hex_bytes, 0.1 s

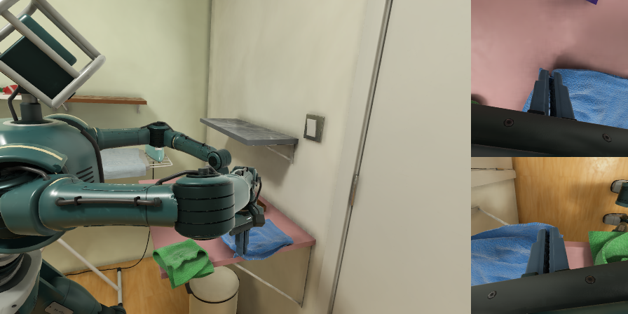R 46 432 644, 4 100 1, -79 4 -61, 3. L -26 441 848, 5 100 2, 94 -6 34, 4. Base. Camera 490, 2 26 97, 100 -7 0

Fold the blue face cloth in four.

7D07EC75083B804847FFF8417EE7257CC8017EAF80800800800
